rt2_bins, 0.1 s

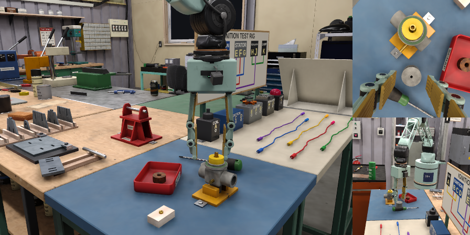R 888 -423 77, 0 0 -100, -59 81 0, 67. Camera 272 -836 359, 73 63 -25, 65 -76 -1

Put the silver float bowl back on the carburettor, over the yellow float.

0 128 128 125 128 128 128 158
